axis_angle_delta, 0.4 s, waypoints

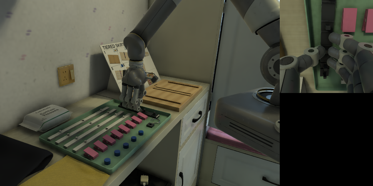R 541 202 33, 0 0 -100, -42 91 0, 4, tips 0 -14 173, 30 13 178, 0 13 175, -30 13 178. Base. Camera -228 649 418, 80 -49 -34, -51 -86 2

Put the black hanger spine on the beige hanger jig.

position: 0.1 -0.3 1.0; rotation: -0.08 -0.04 1.00 0.8; gripper: 0.0; thumb: 0.0 0.4 -0.2; index: 0.0 0.3 0.0; middle: 0.0 -0.5 -0.2; ring: 0.0 0.3 0.0
base: 0.0 0.0 0.0
